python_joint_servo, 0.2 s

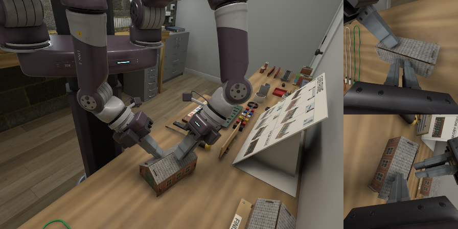R joints -27 53 18 112 -28 -48 87, 424 84 86, 39 60 -70, 37 59 71, 0. L joints 9 53 17 87 44 44 -31, 460 140 94, -10 -51 -86, -29 84 -46, 14. Torso joints 828. Base. Camera 768 -91 463, -72 44 -54, 46 88 9
right.servo_j([-0.469, 0.923, 0.322, 1.947, -0.495, -0.839, 1.521])
right.gripper.move(0.000)
left.servo_j([0.150, 0.922, 0.292, 1.517, 0.769, 0.776, -0.543])
left.gripper.move(0.014)
torso.move(0.828)
base.move(0.000, 0.000, 0.000)

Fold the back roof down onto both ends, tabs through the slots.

right.servo_j([-0.469, 0.941, 0.319, 1.932, -0.503, -0.824, 1.533])
left.servo_j([0.148, 0.945, 0.292, 1.498, 0.770, 0.772, -0.543])
torso.move(0.827)
